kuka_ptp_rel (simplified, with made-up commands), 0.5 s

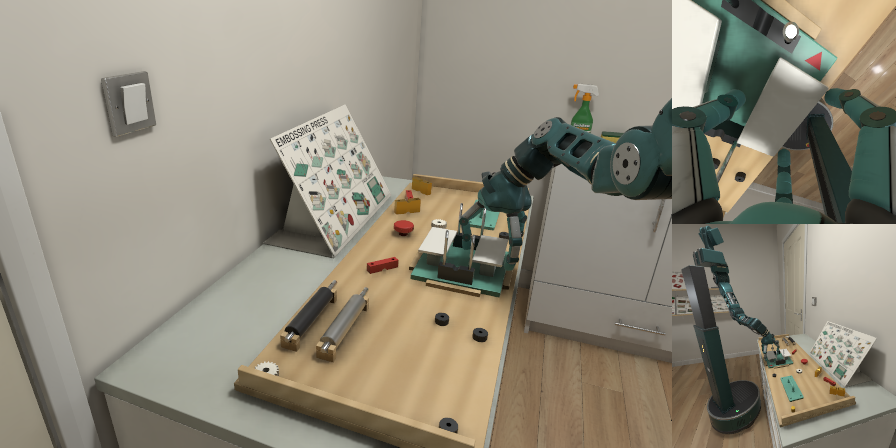R joints 96 33 56 38 -72 110, 90 -512 73, 1 0 -100, -84 55 -1, 102, tips 0 -57 153, 52 30 153, -52 30 153. Torso joints 777. Base. Camera 549 287 528, -14 -90 -42, -99 16 -1

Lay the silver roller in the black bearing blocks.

PTP_REL {A1 -0.13, A2 -0.47, A3 3.30, A4 -0.54, A5 -2.16, A6 1.90}
GRIP(97.9)
SET_thumb({thumb_x 0.0, thumb_y 1.5, thumb_z 0.6})
SET_index({index_x -4.7, index_y -2.4, index_z 0.2})
SET_middle({middle_x 5.7, middle_y -2.6, middle_z 0.2})
